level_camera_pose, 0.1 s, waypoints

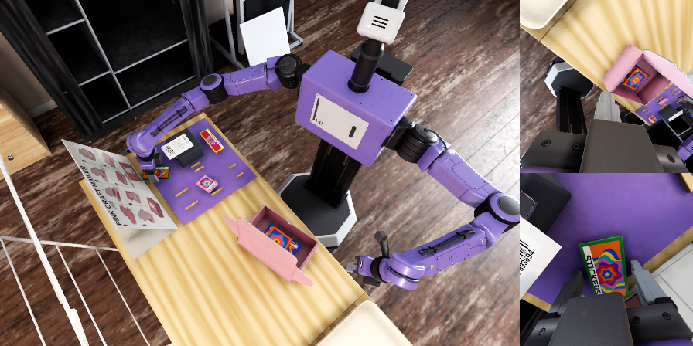R -413 1176 675, 0 100 0, 4 0 -100, 76. L 296 987 237, -34 90 25, -91 -39 15, 0. Base. Camera 2000, 2 87 50, 100 -2 0
R397794419500600500504500400076 L574747309466590525409461515000 B500500500

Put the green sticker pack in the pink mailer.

L574747309466591525409462515000
